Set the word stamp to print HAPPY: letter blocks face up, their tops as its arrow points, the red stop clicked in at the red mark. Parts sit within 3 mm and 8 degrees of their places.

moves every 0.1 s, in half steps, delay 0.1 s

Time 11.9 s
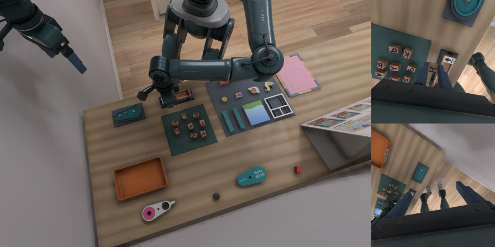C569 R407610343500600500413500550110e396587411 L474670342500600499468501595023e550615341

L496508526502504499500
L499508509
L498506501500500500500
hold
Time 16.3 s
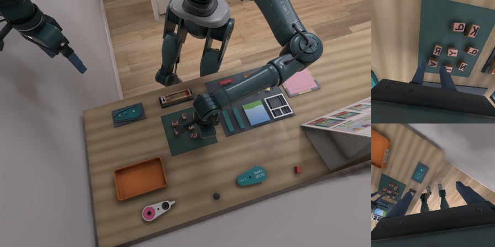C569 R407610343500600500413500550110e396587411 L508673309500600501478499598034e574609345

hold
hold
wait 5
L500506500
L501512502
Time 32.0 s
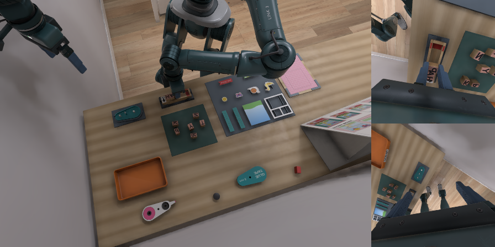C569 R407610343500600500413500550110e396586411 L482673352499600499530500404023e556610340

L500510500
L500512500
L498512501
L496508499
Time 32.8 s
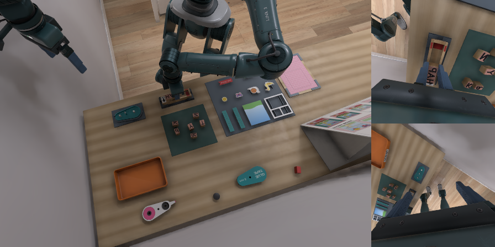C569 R407610343500600500413500550110e396586411 L481676352499600500530500404023e555612341

L499502498500500500509
hold
hold
L501498502
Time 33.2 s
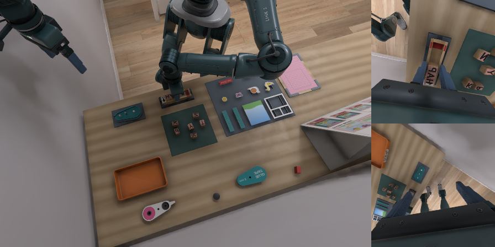C569 R407611343500600500413500550110e396587411 L481676352499600500530500404032e555612341

L501492502
L500488500
L499482498500498500500
L499478496500494500500
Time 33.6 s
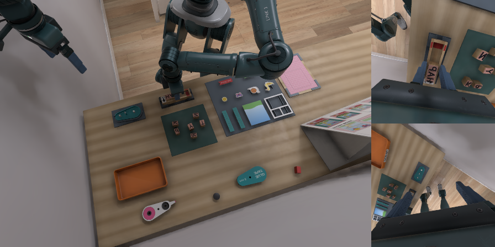C569 R407610343500600500413500550110e396586411 L481675352499600500529500404032e555611340

L501482489500480500500
L501490483500462500496
L500496473500438500500
L499500465499418498500
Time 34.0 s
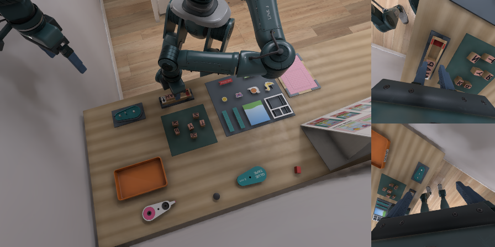C569 R407610343500600500413500550110e396586411 L481671350499600499544500410029e556610340

L500502460499408498500e500500500
L500500460500406500500
L500500460500404500500
L500502460500404500500
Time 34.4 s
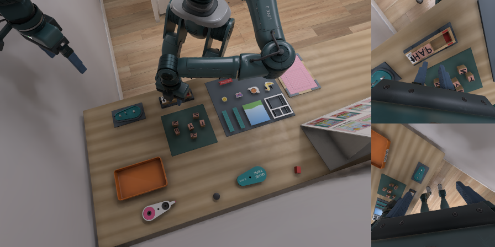C569 R407610343500600500413500550110e396586411 L481671342500600499590500457028e556610340

L499500458500404500500
L499500458499406498500
L500500460497406499500
L500500460498406501500
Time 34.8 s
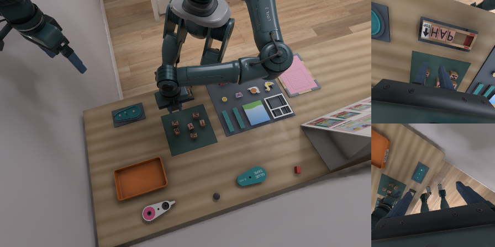C569 R407610343500600500413500550110e396586411 L481671331501600500593499537028e555612341

L500500460500404500500
L500500460500404500500
L499500458498404501500
L499500458498406501500
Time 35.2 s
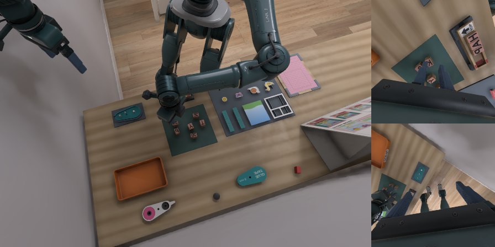C569 R407611343500600500413500550110e396586411 L481671322500600500544500590028e554613341

L501500462500408500500
L501500464500414500500
L499504471498434501500
L500506479498454501500
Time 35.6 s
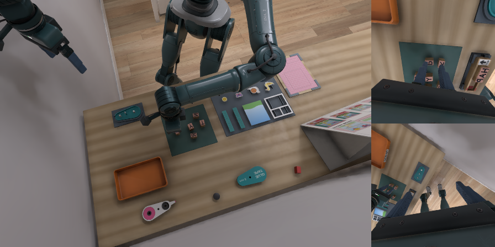C569 R407610343500600500413500550110e396586411 L481671314500600501479499598028e552615341

L501508489500474500500
L501510496500490500500
hold
hold
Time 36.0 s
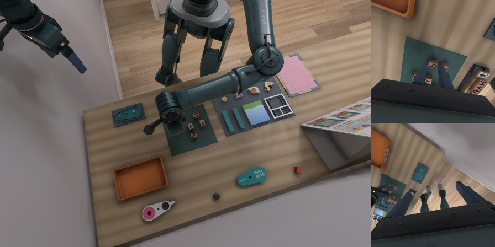C569 R407610343500600500413500550110e396586411 L481673312500600501463499593028e551616341

L498500501
hold
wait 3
L500506500
L500512500499498498500
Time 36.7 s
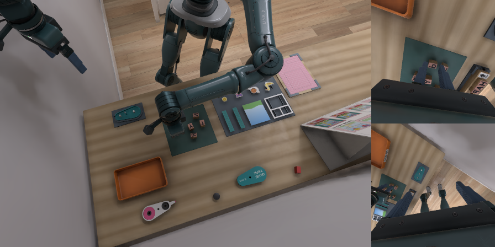C569 R407610343500600500413500550110e396586411 L481673312500600500463500593028e550616341

L500520500
L500526500500500500500
L500524500
L500516500
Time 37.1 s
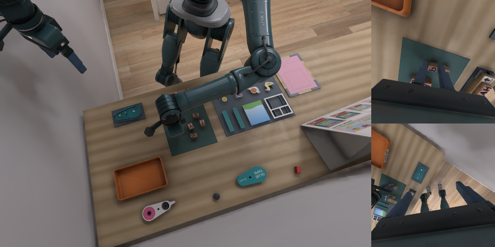C569 R407611343500600500413500550110e396586411 L481678312500600500462500593028e550617342

hold
hold
L500500500500500500486
hold
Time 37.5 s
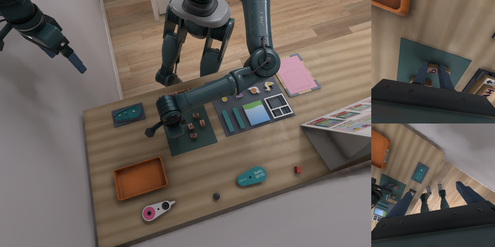C569 R407610343500600500413500550110e396586411 L481679312500600500462500593028e549618342

hold
hold
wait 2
L500494500
L500484500
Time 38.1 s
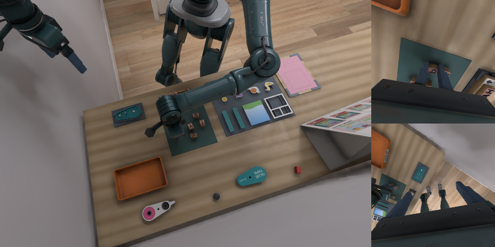C569 R407611343500600500413500550110e396586411 L481679312500600500462500593023e549618342

L500470500
L501458502500506500500
L500458508500520500500
L501464516500538500500
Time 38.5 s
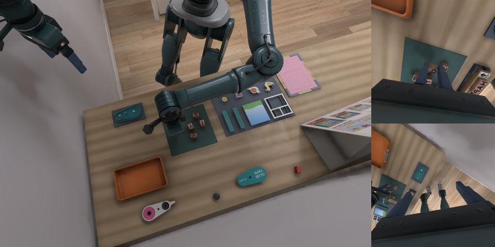C569 R407610343500600500413500550110e396586411 L481672312500600500466500594023e550616341

L505478528500562500500
L507492536502580499500
L504498541502590499500
L505500542502592499500
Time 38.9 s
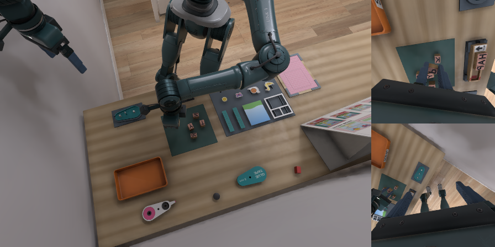C569 R407610343500600500413500550110e396586411 L482668319500600500517500599023e553613341

L507500542500594500500
L507500542500596500500
L507500542502596499500
L506500544502596499500
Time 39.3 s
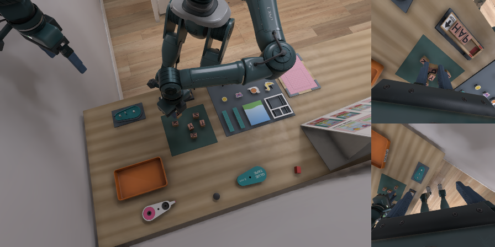C569 R407610343500600500413500550110e396586411 L483668328500600499578500562023e557612341

L505500542502594499500
L507500542500596500500
L507500544501596502500
L505500542503594501500
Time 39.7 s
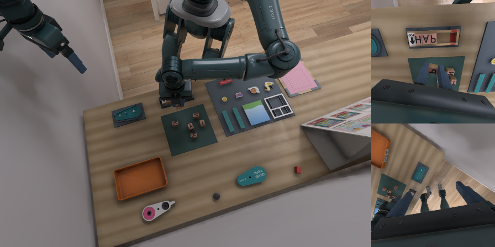C569 R407611343500600500413500550110e396586411 L484668338500600499600500494023e559611341

L505500542502594499500
L505500542500596500500
L506500540500592500500e503488497
L506502540500586500500
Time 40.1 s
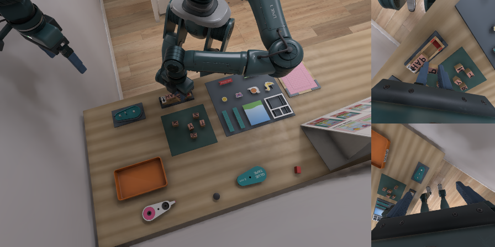C569 R407611343500600500413500550110e396586411 L486668347499600499571500430023e561610341

L504504532500570500500
L503508522500550500500
L502516512502526499500
L501522504502510499500
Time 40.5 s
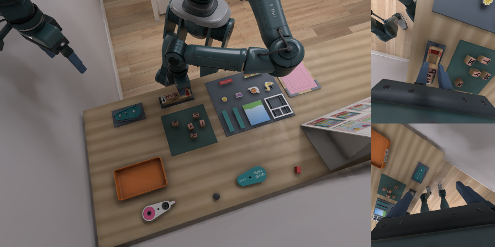C569 R407610343500600500413500550110e396587411 L486669354499600499532500405023e561608341

L500516500
L500508500
L500504500498500501500
L500502500
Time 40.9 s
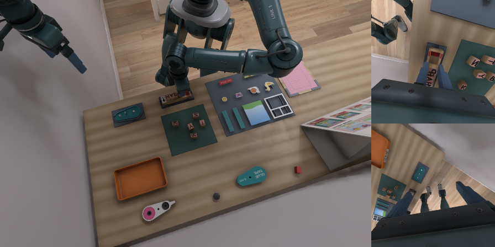C569 R407610343500600500413500550110e396587411 L486673354499600500530500404023e561610341

L500500500500500500500
L500500500
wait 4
L497500499
L497502499
L498506501
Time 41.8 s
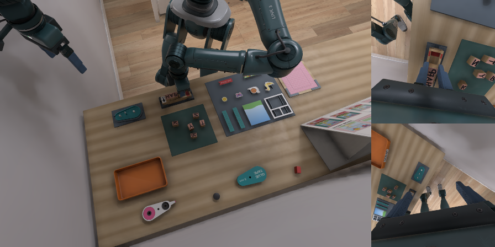C569 R407610343500600500413500550110e396587411 L486673354499600500529500404023e561610341

L500510500
L500510500
L500512500
L498510501
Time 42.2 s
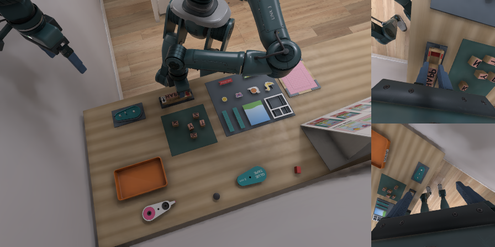C569 R407610343500600500413500550110e396587411 L486674354499600500529500404023e560611341

L496508499
L495504497
hold
hold
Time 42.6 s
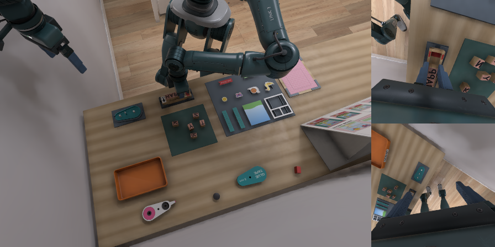C569 R407610343500600500413500550110e396587411 L486676354499600500529500404023e560612341

L499502498501500502515
L499502498501500502509
hold
hold
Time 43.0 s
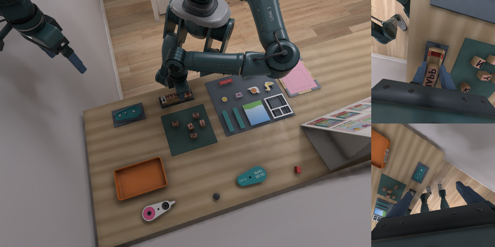C569 R407611343500600500413500550110e396587411 L485676353498600500529501404032e560612341

L500498500
L500494500
L500488500
L500480500500498500500
L499476498500494500500
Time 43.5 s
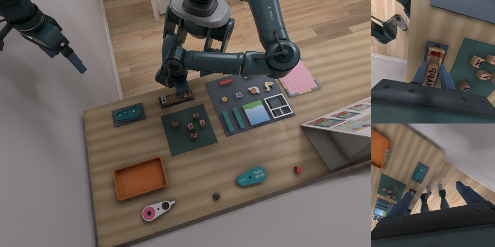C569 R407611343500600500413500550110e396587411 L485675353498600500529500404032e560611341

L501484491500478500500
L506492486499460498500
L507498477499438498500
L509500468500418500500
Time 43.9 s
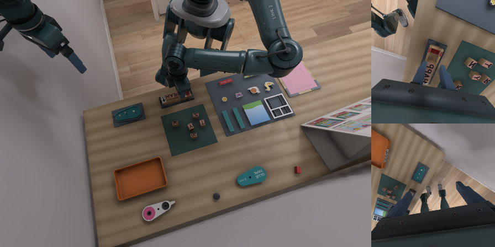C569 R407610343500600500413500550110e396587411 L486671352499600500545500411032e561610341

L510500465500408500500
L511500463499406498500
L511500463499404498500
L510500465500406500500
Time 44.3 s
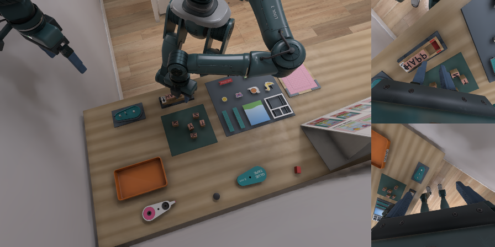C569 R407610343500600500413500550110e396587411 L488671344500600499591500458032e563611342

L510500465500404500500
L511500463500404500500
L511502463500404500500
L511502463499404498500
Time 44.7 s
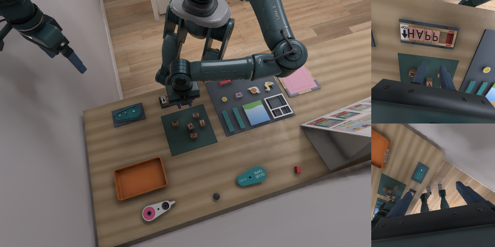C569 R407610343500600500413500550110e396587411 L490671337500600500598500520032e565612343

L510500463497406499500e504496501
L510500465498406501500
L511498463498404501500
L510500463500404500500
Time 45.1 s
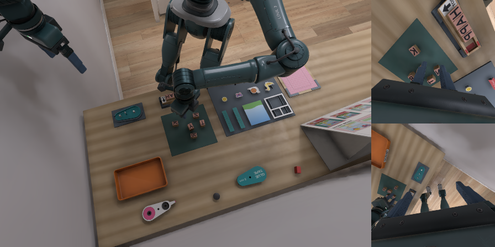C569 R407610343500600500413500550110e396586411 L493671328500600500552500585032e566612343

L508500466500408500500
L509500468500412500500
L508502472498426501500
L506504479498448501500
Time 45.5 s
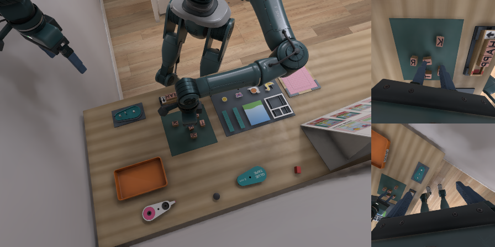C569 R407611343500600500413500550110e396587411 L495671320500600501484500599032e567614344

L505508488500470500500
L501512496500486500500
L500508500
L500504500
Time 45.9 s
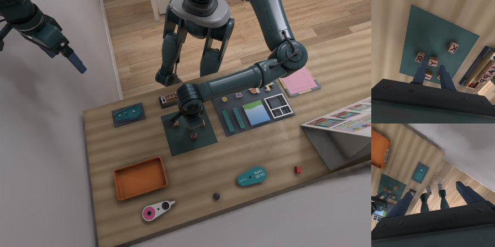C569 R407611343500600500413500550110e396586411 L496673317500600500458500591032e566615344

hold
hold
hold
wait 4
L501504502
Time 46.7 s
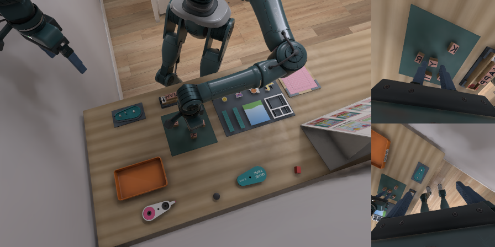C569 R407610343500600500413500550110e396586411 L496673317500600500458500591032e566615344

L501512502
L503520501
L500526500
L500522500
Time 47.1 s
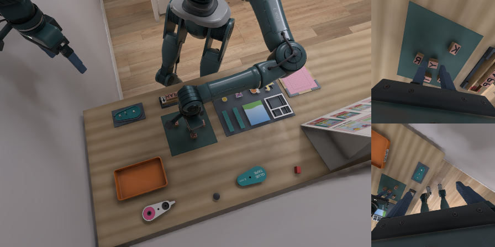C569 R407610343500600500413500550110e396586411 L496676318500600500458500591032e567616344

L500516500
hold
hold
L500500500500500500482
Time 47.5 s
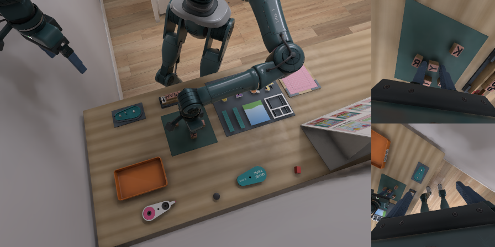C569 R407610343500600500413500550110e396586411 L496679318500600500458500591032e566617345

hold
hold
hold
hold
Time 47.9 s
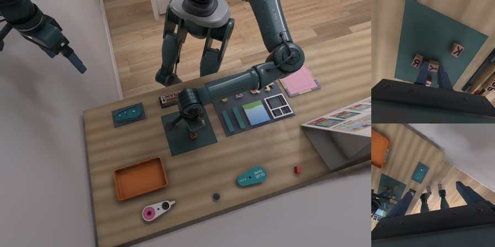C569 R407610343500600500413500550110e396586411 L496679318500600500458500591023e566617345

hold
L500492500
L500484500
L501470502
L498460507
L495458525500502500500
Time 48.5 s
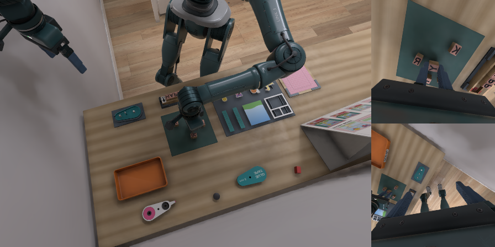C569 R407611343500600500413500550110e396586411 L496676318500600500458500591023e567616344

L490464549500506500500
L485478580500508500500
L482492604500510500500
L481500613502512499500
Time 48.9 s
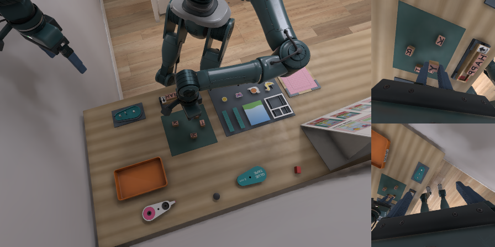C569 R407611343500600500413500550110e396586411 L494668329500600499461500592023e568614344

L482502608502512499500
L485506586502510499500
L490510555500506500500
L494518529500504500500
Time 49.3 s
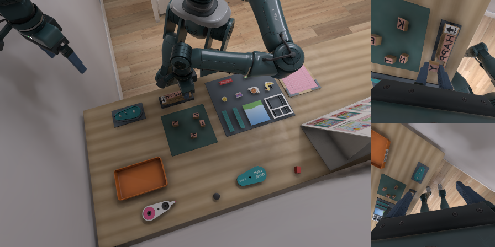C569 R407610343500600500413500550110e396586411 L490669351500600499469501595023e565617345

L499522511
L501518502
hold
L499502498
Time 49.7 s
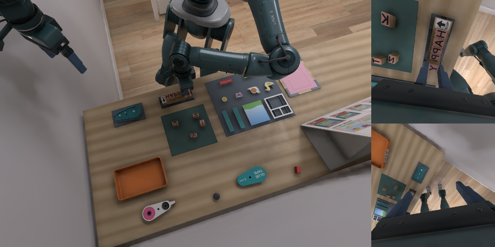C569 R407610343500600500413500550110e396586411 L490672355500600499471501596023e564620345

hold
hold
L500500500
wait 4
L498500501
L497502499
L499506498502500499500
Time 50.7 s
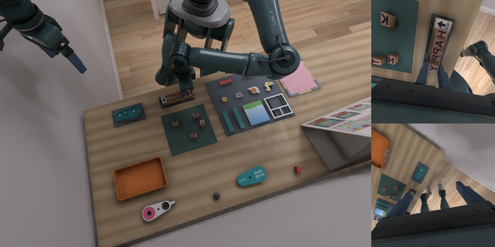C569 R407610343500600500413500550110e396586411 L489673355500600499471500596023e564620345

L500510500
L501510502
L498512501
L497512499
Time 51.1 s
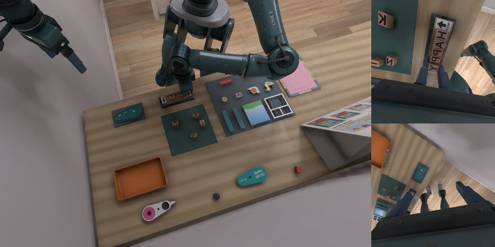C569 R407611343500600500413500550110e396586411 L489674355500600500471500596023e564620345

L497508499
L496504499
hold
hold
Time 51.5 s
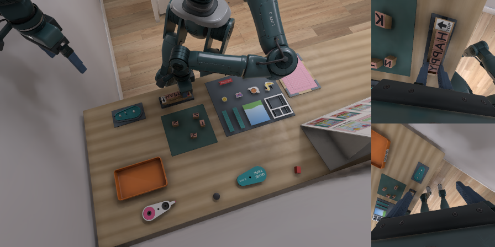C569 R407610343500600500413500550110e396586411 L489676354500600500471500596023e564621346

hold
L500502500500500500515
hold
hold
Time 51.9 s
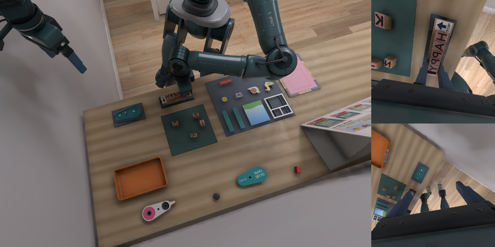C569 R407611343500600500413500550110e396587411 L489676354500600500471500596029e563621346

hold
L498496501
L498490501
L503480497501496502500
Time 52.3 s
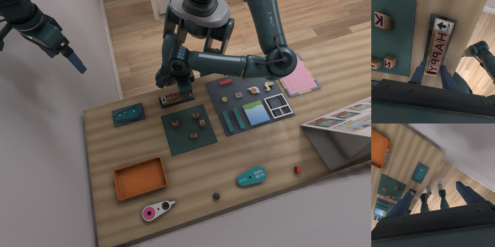C569 R407610343500600500413500550110e396587411 L488676354500600500471500596038e563621346

L510472493499492503500
L525472480499480503500
L546480460497462505500e560472511
L568490443495444506500
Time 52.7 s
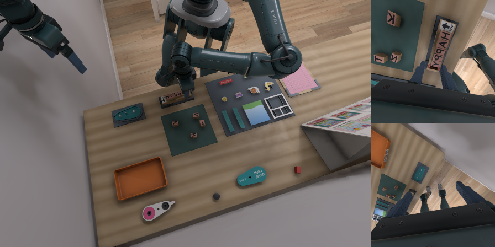C569 R407610343500600500413500550110e396586411 L491671352498600500463500593038e567619346

L587496429494430506500
L595500422494424508500
L600500416492422507500
L598498419489422505500
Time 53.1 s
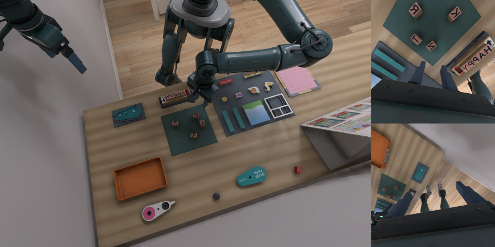C569 R407610343500600500413500550110e396587411 L509669337494600494423500564038e586611353

L600498418489420504500
L604500417488420502500
L604500417489420499500
L603500420489422497500
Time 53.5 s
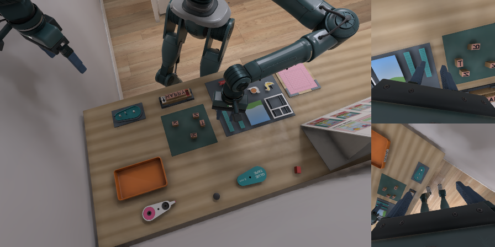C569 R407610343500600500413500550110e396587411 L531669319498599483400499508038e599604362

L603500422488422495500
L605498421487420493500
L605498421489420493500
L606500423491420492500
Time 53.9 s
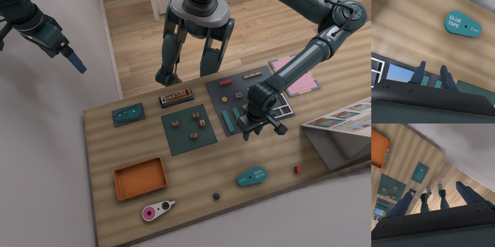C569 R407610343500600500413500550110e396587411 L554669302512597478413500450038e602602364

L604498423493422490500e470512472
L601498427493424490500
L592498433495430489500
L570504451497444490500
